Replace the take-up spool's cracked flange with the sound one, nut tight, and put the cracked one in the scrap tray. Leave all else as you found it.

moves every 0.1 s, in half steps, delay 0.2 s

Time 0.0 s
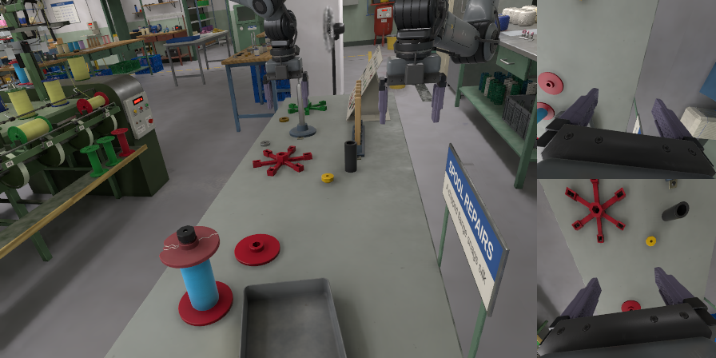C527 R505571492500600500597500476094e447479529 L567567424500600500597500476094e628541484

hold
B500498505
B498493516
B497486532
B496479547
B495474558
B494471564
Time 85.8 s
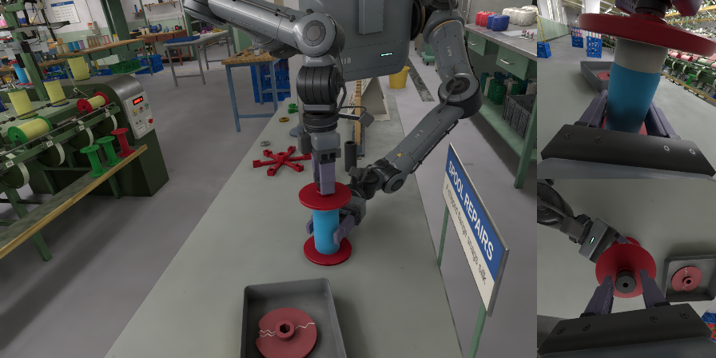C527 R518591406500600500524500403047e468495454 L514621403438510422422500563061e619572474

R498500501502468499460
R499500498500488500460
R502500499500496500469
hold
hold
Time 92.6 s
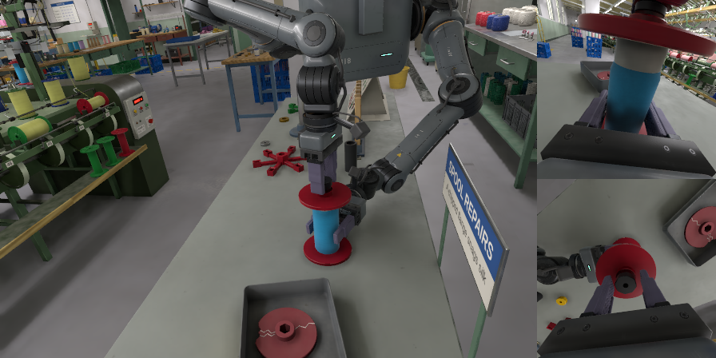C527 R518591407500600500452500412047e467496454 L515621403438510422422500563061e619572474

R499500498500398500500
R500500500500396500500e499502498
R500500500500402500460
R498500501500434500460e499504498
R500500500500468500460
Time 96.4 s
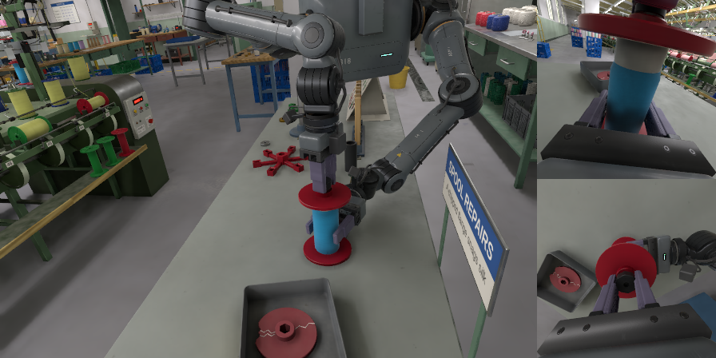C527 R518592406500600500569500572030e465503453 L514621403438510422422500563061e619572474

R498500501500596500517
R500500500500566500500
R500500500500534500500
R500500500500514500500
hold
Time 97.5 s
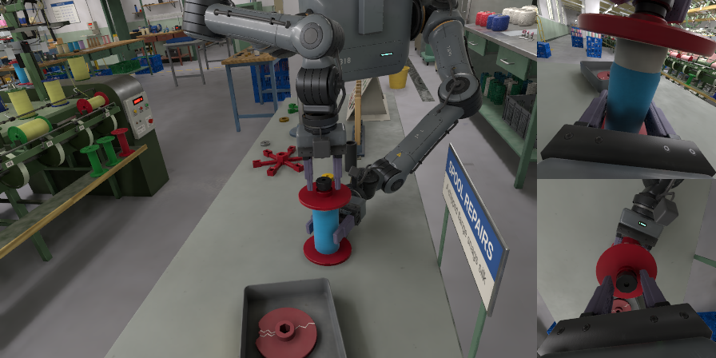C527 R518592406500600500600500492047e464504453 L514621403438510422422500563061e619572474

R500500500500398500500
R500500500500398500500e507482502
R500500500500398500500
R502498499498396501500
R500500500500396500500e507482504
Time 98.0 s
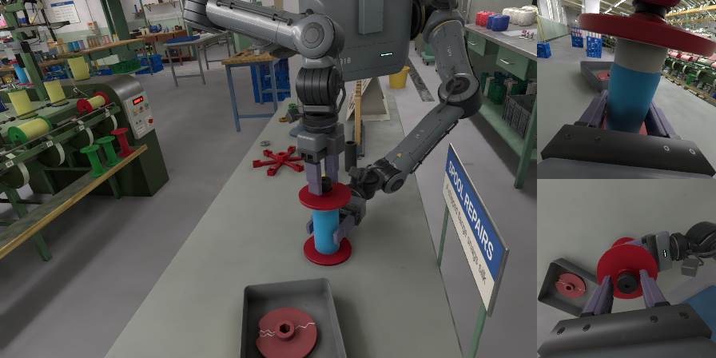C527 R518592407500600500563500578047e466500453 L514621403438510422422500563061e619572474

R500500500500398500500
R500500500500398500500e502498499
R500500500500398500500
R499500498500398500500
R502498499500396500500e500500500
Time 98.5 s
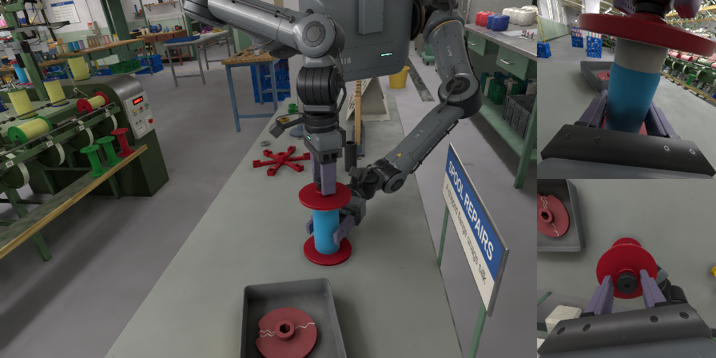C527 R518592407500600500470500595047e467496454 L514621403438510422422500563061e619572474

R500500500500396500500
R498502501500398500500
R500500500500398500500e498504501
R500500500500398500500
R500500500500398500500e498502501
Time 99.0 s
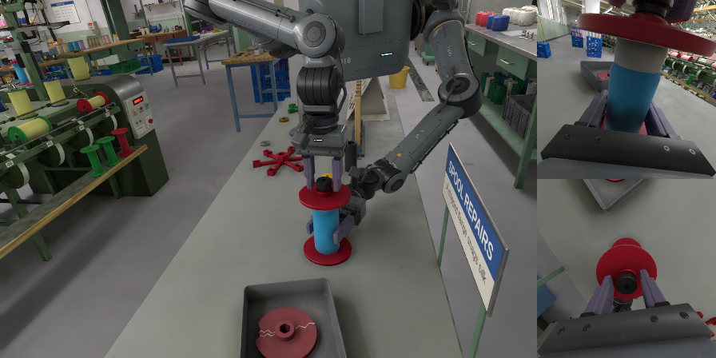C527 R518592406500600500404500528047e468495454 L514621403438510422422500563061e619572474

R502498499499396498500
R500500500500396500500
R500500500500398500500e499502498
R500500500500398500500
R498500501500398500500
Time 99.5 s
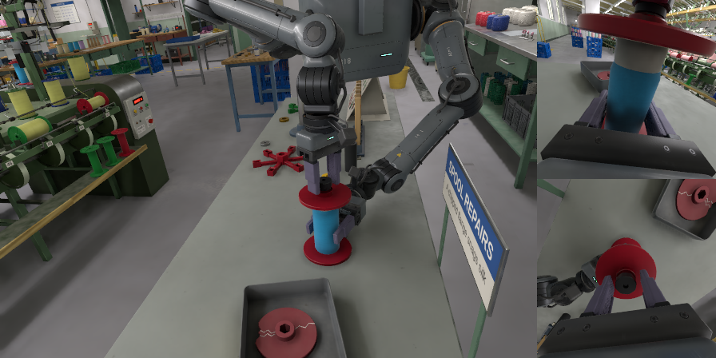C527 R518592406500600500424500435047e468495454 L515621403438510422422500562061e619572474

R500500500500398500500e498506499
R500500500500396500500
R498500501500398500500
R502498499500398500500e500502500
R500500500500402500460
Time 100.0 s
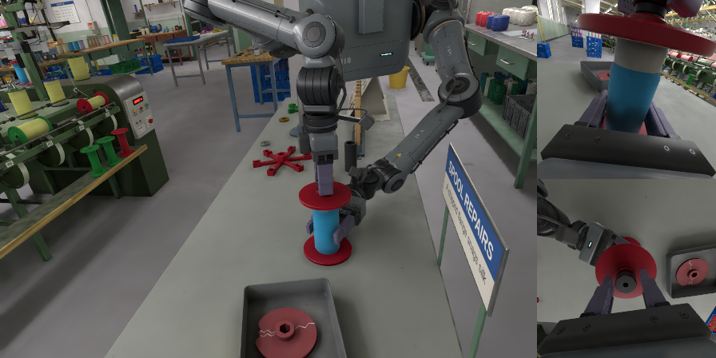C527 R518592406500600500512500401047e467496454 L515621403438510422422500563061e619572474

R498502501500432500460
R500500500500466500460
hold
R500500500500498500466
R500500500
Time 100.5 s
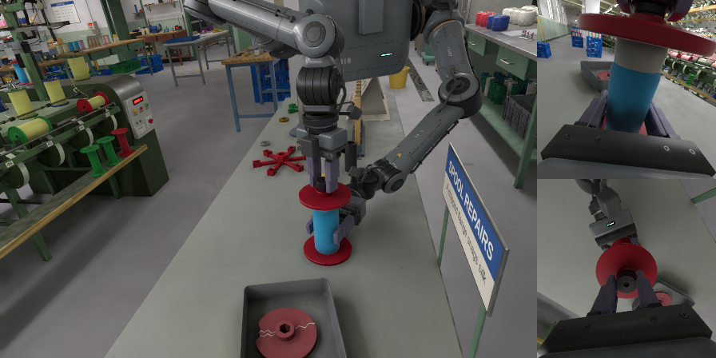C527 R518592407500600500568500426030e468495454 L515621403438510422422500562061e619572474

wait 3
R500500500500544500500
R500500500500586500500
R500500500500602500500
R502500499500602500500
R501500498500602500500
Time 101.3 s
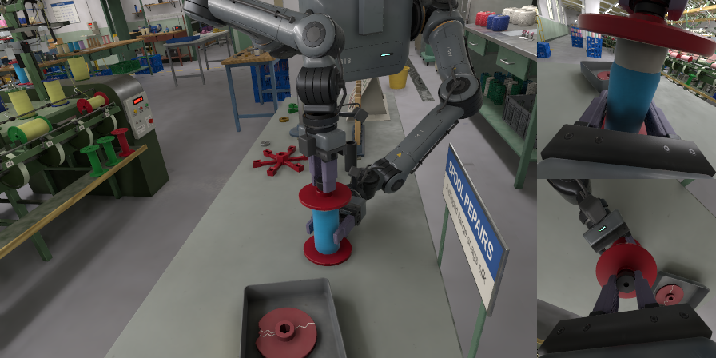C527 R518592407500600500541500409030e467497454 L515621403438510422422500563061e619572474

R499500498500604500500
R499500498499604498500e494512500
R501500498499602498500
R501500498500602500500e502498499
R501500498498604501500e501494502
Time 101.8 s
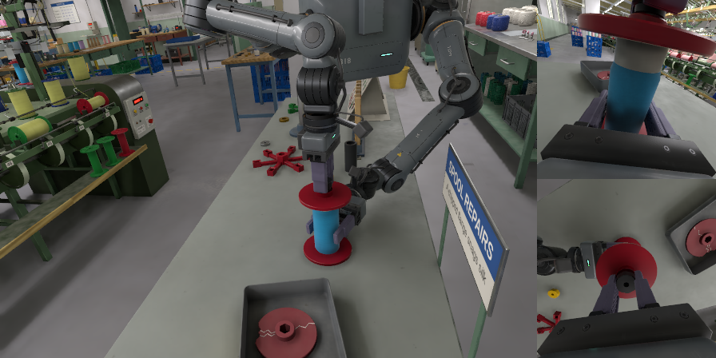C527 R518592407500600501447501415030e465502453 L514621403438511422422500562061e619572474

R501500498498604501500
R499500498498602501500e496500501
R499500498498602499500e499492502
R499500498498604501500
R499500498498604501500e498504501
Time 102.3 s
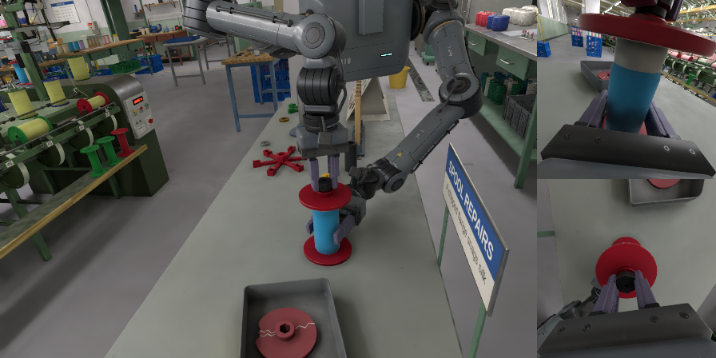C527 R518592407500600501400500497030e465502453 L514621402438511422422500563061e619572474

R499500496498602501500e501494502
R499500496498602501500
R498500499498604501500e496504501
R498500499498604501500e501494502
R498500499498602501500
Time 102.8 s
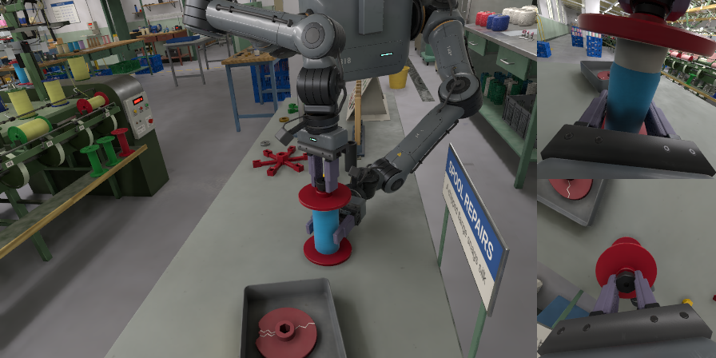C527 R518592407500600500442500581030e465502453 L514621402438511422422500563061e619572474

R498500499498602501500e498502501
R498500499498604501500e504490501
R498500499500604500500
R498500499501602502500e501506498
R498500499501602502500e502494501
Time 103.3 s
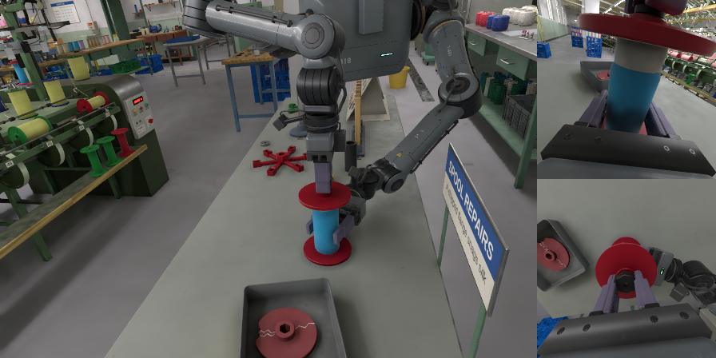C527 R518592407500600500536500593030e465502453 L514621403438510422422500563061e619572474

R498500501498604501500e502492501
R498500501499604502500
R498500501501596502517
R499500498500566500500e496504501
R500500500500534500500
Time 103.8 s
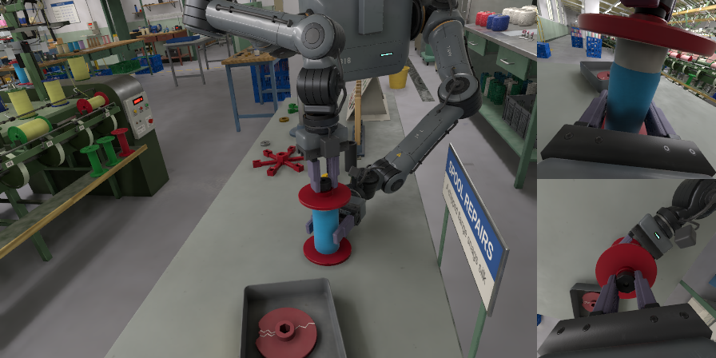C527 R518592407500600500598500522030e465502453 L514621403438510422422500563061e619572474

hold
hold
R500500500500500500500
hold
hold
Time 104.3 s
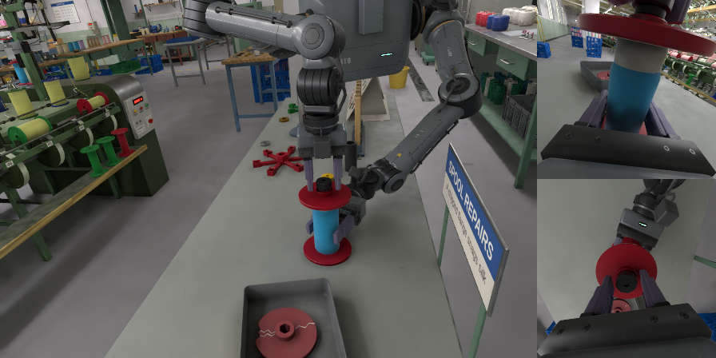C527 R518592407500600500599500489047e465503453 L514621403438510422422500563061e619572474

hold
R500500500500458500500
R500500500500414500500
R500500500500400500500e505484503
R500500500500398500500
R500500500500398500500
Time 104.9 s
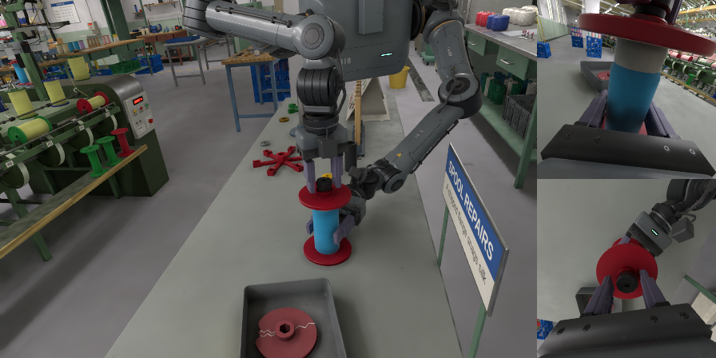C527 R518592406500600500595500530047e465502453 L514621403438510422422500563061e619572474

R500500500500398500500e507484502
R502500499500400500500
R500500500500400500500
R500500500500398500500e506482505
R500500500500398500500e501494502
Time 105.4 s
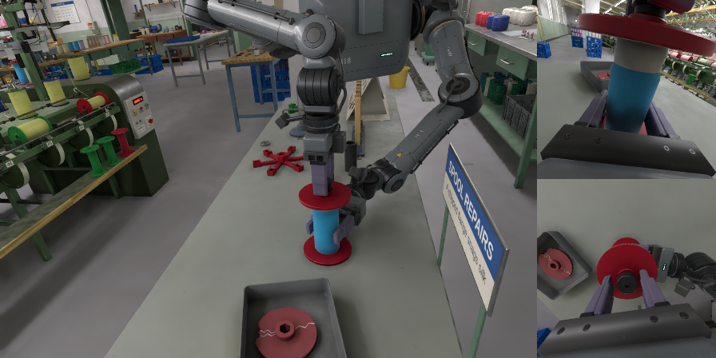C527 R518592406500600500530500595047e467498454 L514621403438510422422500563061e619572474

R500498500500398500500
R500500500500400500500
R502500499499400498500e498502501
R500500500500398500500
R498500501500398500500
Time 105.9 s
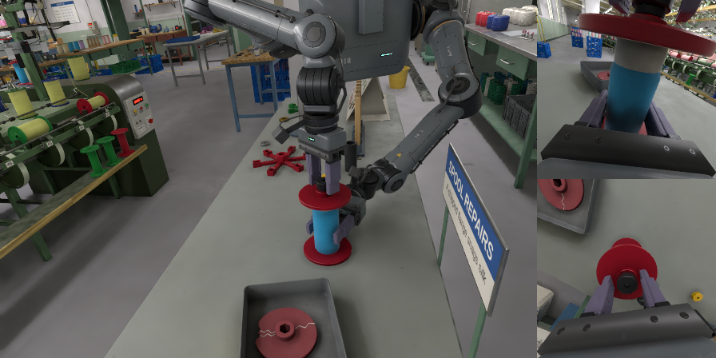C527 R518592406500600500438500578047e468496454 L514621403438510422422500563061e619572474

R500500500500398500500e498504499
R500500500500400500500
R500500500500400500500
R500500500500398500500e500502500
R498500501500398500500
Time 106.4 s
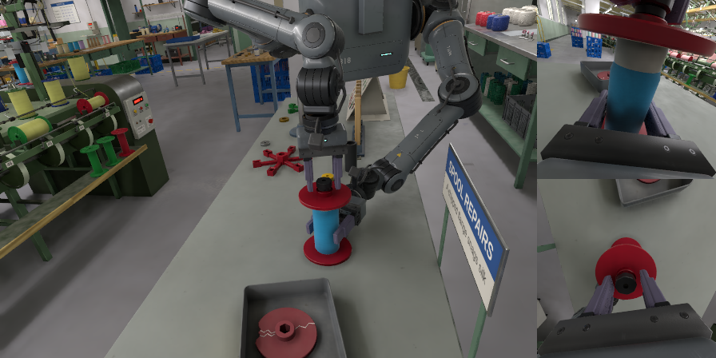C527 R518592406500600500400500493047e467496454 L514621403438510422422500563061e619572474

R500500500500398500500
R502500499500398500500e499504498
R500500500500400500500
R498500501500406500460
R500500500500432500460
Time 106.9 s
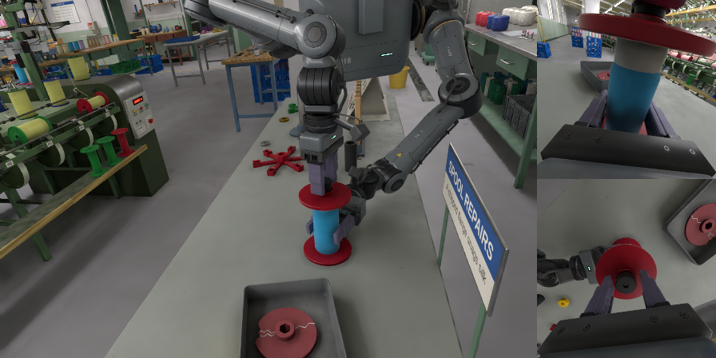C527 R518592407500600500449500414047e468496454 L515621403438510422422500563061e619572474

R500500500502466499460
R500500500500488500460
R499500498500498500469
R499500498500500500500
hold
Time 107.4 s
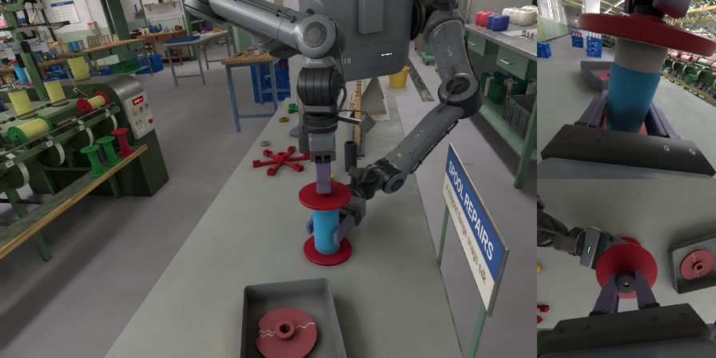C527 R518592407500600500490500401030e468495454 L515621403438510422422500562061e619572474

hold
hold
R499500498500544500500
R499500498500590500500
R500500500498604501500
R500500500498604501500
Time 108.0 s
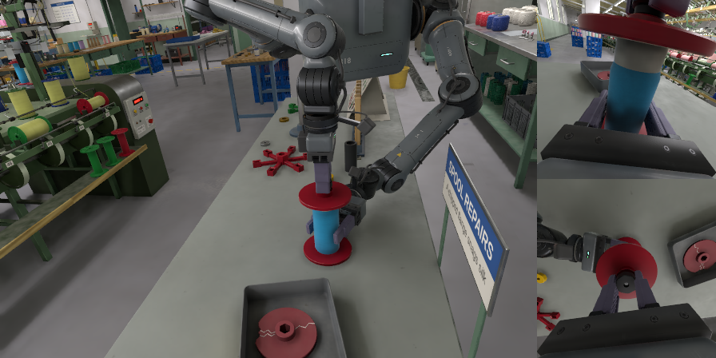C527 R518592407500600501468501405030e468496454 L515621403438510422422500562061e619572474

R499500498500606500500
R499500498500606500500
R499500498498604501500e496512499
R499500498498604501500
R499500498500604500500e500498500
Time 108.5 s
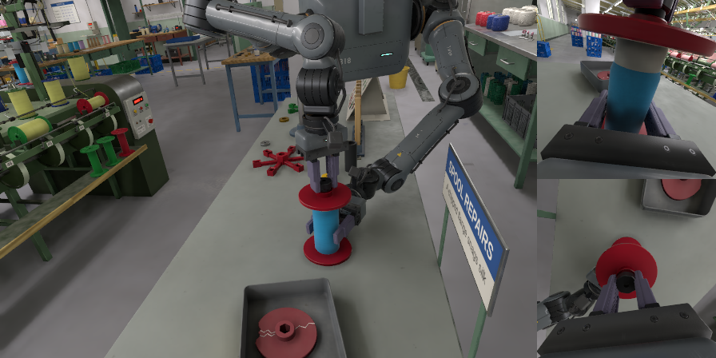C527 R518592407500600501403501476030e465502453 L514621403438510422422500563061e619572474

R499500498500604500500
R499500498498604501500e498502501
R498500499498604501500e501496502
R498500499500604500500e501494502
R498500499500606500500
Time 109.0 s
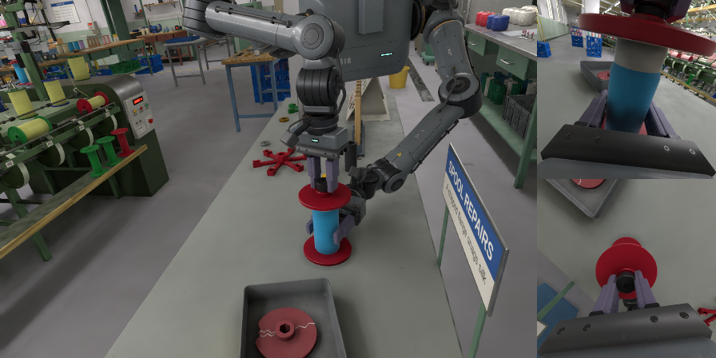C527 R518592407501600500427500569030e465503453 L514621403438510422422500563061e619572474

R499500498499604502500e500498500
R498500499499604502500e502492501
R498500499500606500500
R498500499500602500500e499508498
R498500499498582501500e502490501
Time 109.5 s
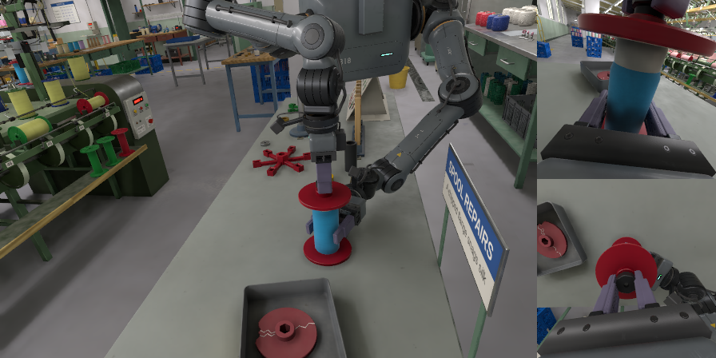C527 R518592407501600500518500598030e465502453 L514621403438510422422500563061e619572474

R498500501498560501500
R498500501500542500500
R498500499500530500500e502500499
R498500499500524500500
R498500501498518501500
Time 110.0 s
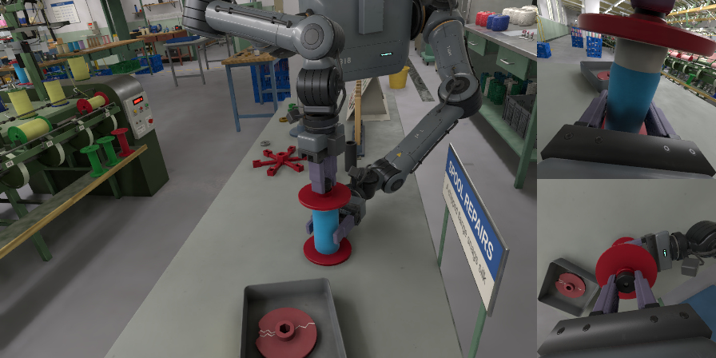C527 R518592406500600500572500569030e465502453 L514621403438510422422500563061e619572474

hold
hold
hold
R499500498500508500517
hold
hold
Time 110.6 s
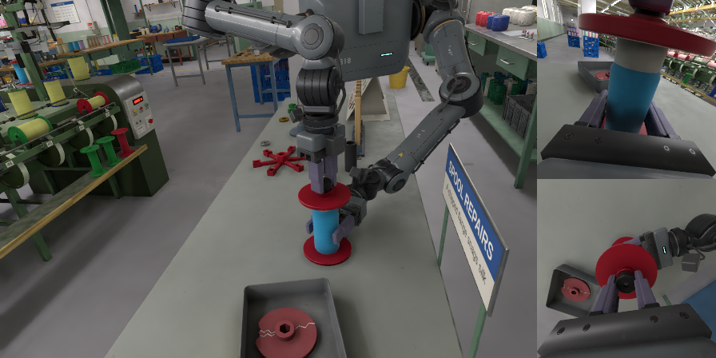C527 R518592407500600499577500564030e465502453 L514621403436510424424500565061e620572474

hold
hold
hold
hold
hold
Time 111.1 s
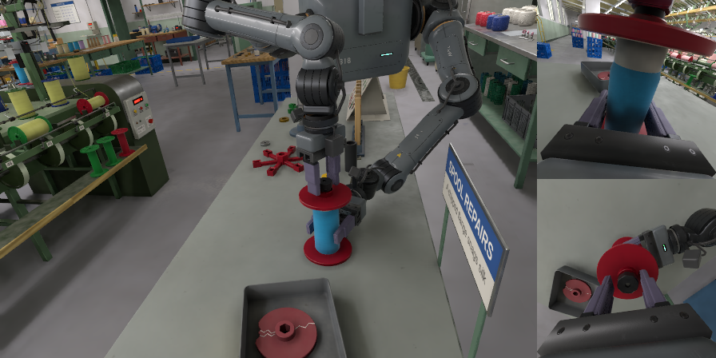C527 R518592406500600499579500561047e465502453 L515621403438510422422500562061e619572474

R500498500499462502500
R500496500497424503500
R500496500495412504500e502482506
R500498500491412505500
R500496500489412505500
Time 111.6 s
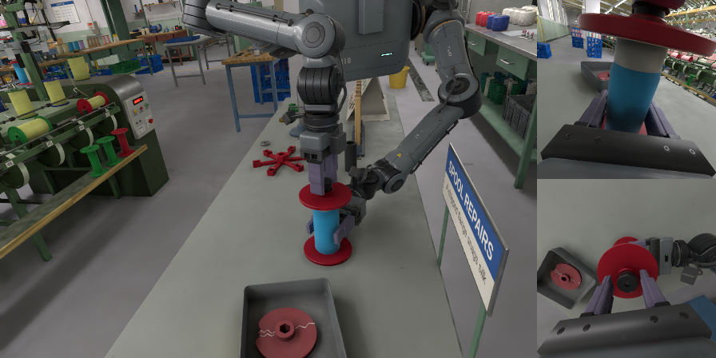C527 R518592406499600498552502585047e465501453 L515621403438510422422500562061e619572474

R499498498488412508500e491482513
R499498498486412510500
R500498500485414513500
R500498500486414515500e482504510
R499498498486414517500
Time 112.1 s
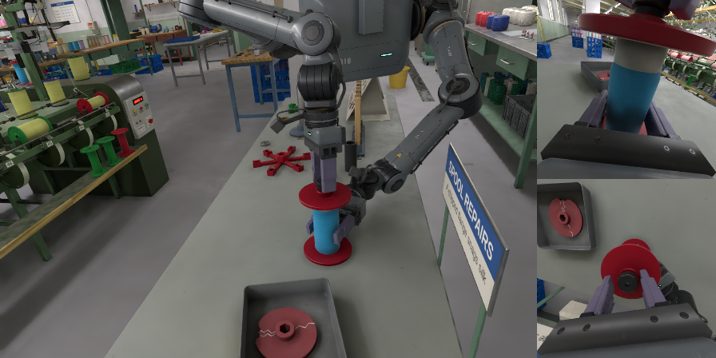C527 R518591406499599485470514594047e463497456 L515621403438510422422500562061e619573474

R499500498487414521500e487506506
R501500498488414522500e487512504
R502502499492414523500
R500502500497420524460 L500500500502500499533
R498502499497446518460e494504502
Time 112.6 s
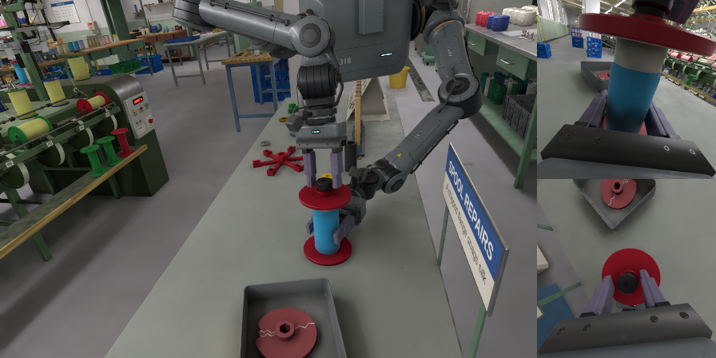C527 R518591406499596472409510540047e459498458 L515621403438510422422500562061e619572474

R500500500499474509460
R501500502501490502500
R500500500500496500460
R500502500500500500500
hold
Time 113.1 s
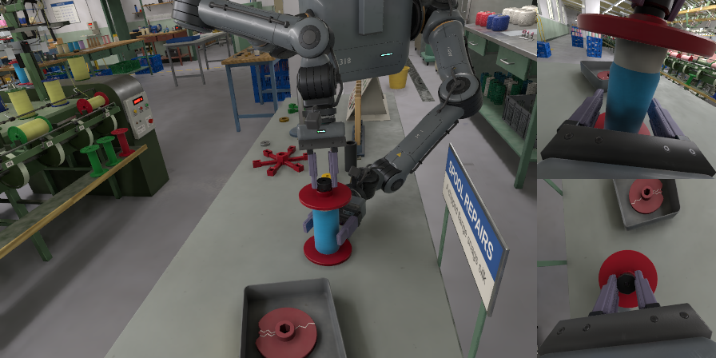C527 R518591406499595470400500505030e459499459 L515621403438510422422500562085e619572474

hold
L500500500
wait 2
L504500507
R500500500500498500500 L511498515
R500492500 L523496526
R500480500 L531496539
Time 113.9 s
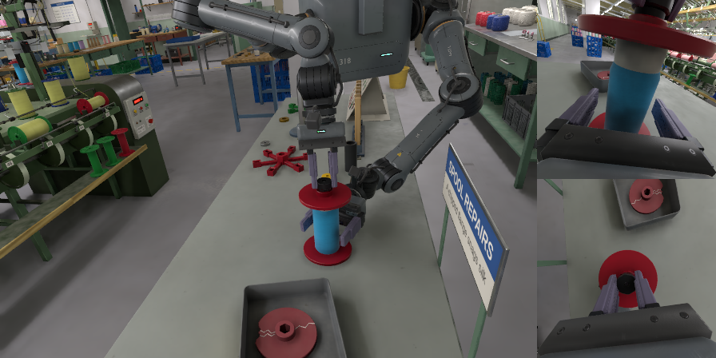C527 R518591406498595470400500505030e459499459 L515620403438511422422500563094e620572474

R501464498 L540492548
R499456498 L546488555e557500501
R499452498 L547476557e563504508
R498452499 L544466555
R485456492 L537462545
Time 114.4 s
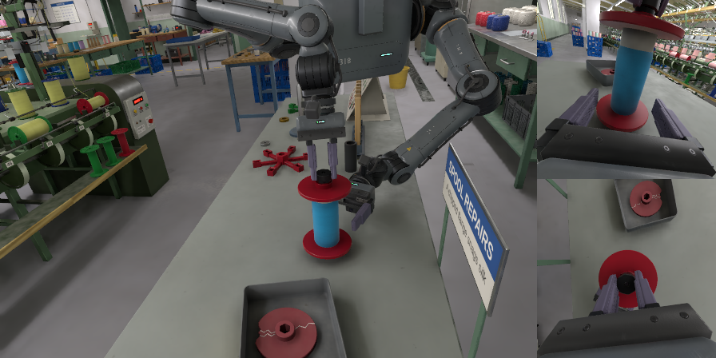C527 R518585406499595470400500504030e458497460 L524619415438511422422500562094e632571473

R465462481 L527464534
R438476469 L515474521
R417492461 L508484512
R405498456e465518528 L504492505
R404498454e472514523
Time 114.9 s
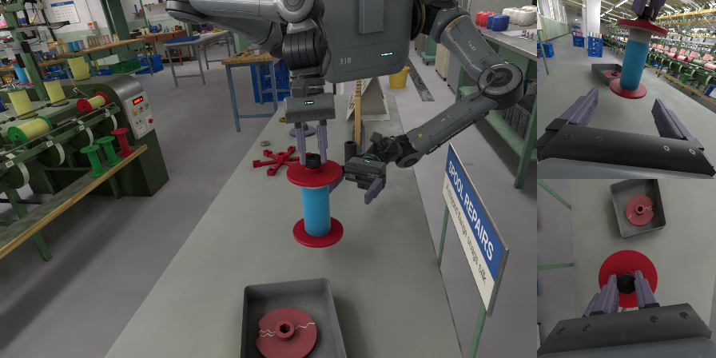C527 R511575402499595470400500504030e453495465 L533610426438511422422500562094e644569473

R406498453e476514518
R406498453e481514514
R404498454e486512510
R404496454e493508504
R404496454
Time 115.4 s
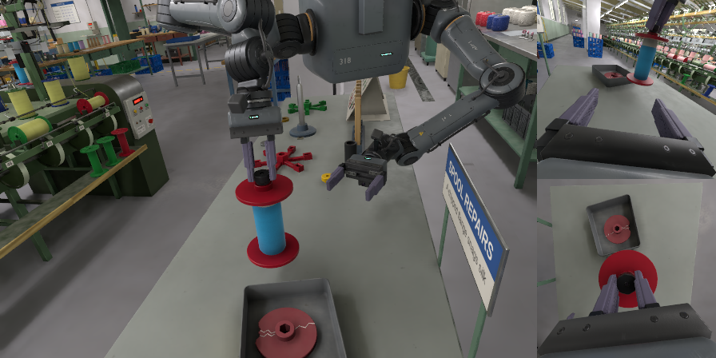C527 R484575389499596470400500504030e445499471 L534609427438511422422500562094e645568473

R406498453e500518492
R411500456
R419504460
R443518471
R471532486e501524489
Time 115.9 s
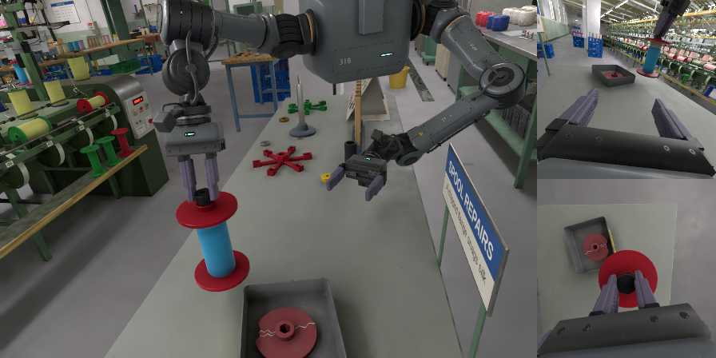C527 R458575377499596470400500504030e445503469 L534609427438511422422500562094e645569473

R490538495e496528493
R498538499
R500536500
R500536500
R500530500
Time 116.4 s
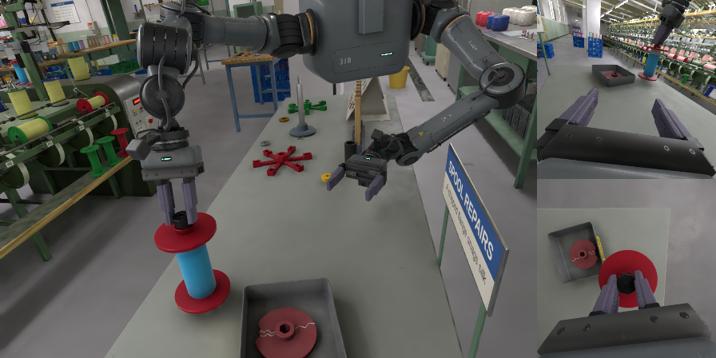C527 R450584373499595470400500504030e446508467 L534609427438511422422500562094e645568473

R500522500e496522499
R500508500e498516499
Re498506501
hold
hold
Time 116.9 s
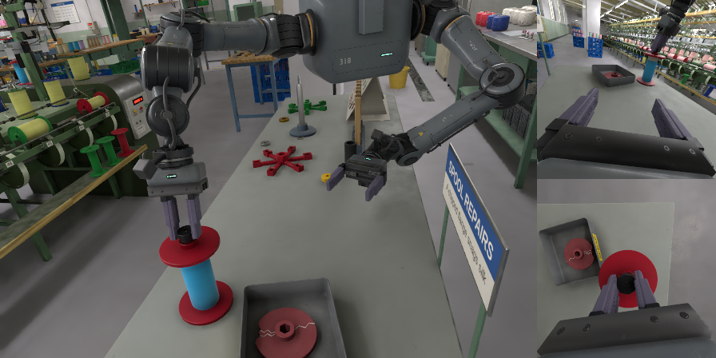C527 R450591373499595470400500504030e445513466 L534609427438511422422500562094e645569473

R500502500500500500536
hold
hold
hold
hold
hold
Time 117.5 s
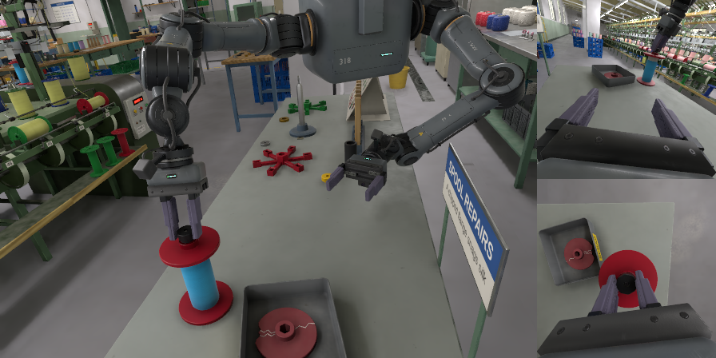C527 R450591373499595470400500504040e445513466 L534609427438510422422500562094e645568473

R500500500
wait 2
R500492500
R500482500
R499468498
R501454502
